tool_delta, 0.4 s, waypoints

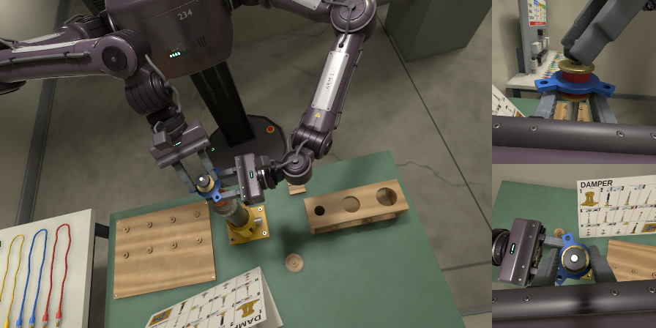R -215 549 219, 23 82 -53, -92 0 -40, 41. L -216 611 220, -99 3 -16, -16 0 99, 40. Base. Camera 1745, -19 89 40, 98 21 0

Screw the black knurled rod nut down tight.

R500500501529485450502 L499500501500500500491 B500500500
